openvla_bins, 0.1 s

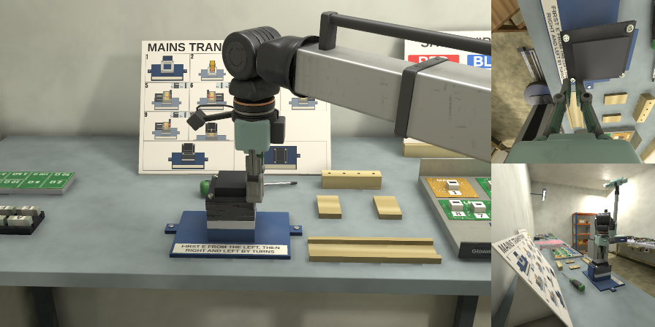R 16 45 874, 2 91 41, 15 -41 90, 8. Base. Camera 505, -2 -91 -41

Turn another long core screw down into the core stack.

127 129 127 129 169 147 0 128 128 128
